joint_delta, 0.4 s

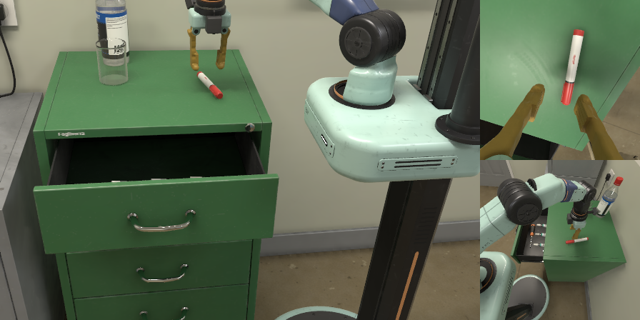R joints 55 58 51 0 68 -152, 297 -338 244, 2 -4 -100, -99 -14 -2, 43. Torso joints 714. Camera 434 808 702, -16 -83 -53, -99 16 5

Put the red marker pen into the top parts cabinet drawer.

R530544409493532403500
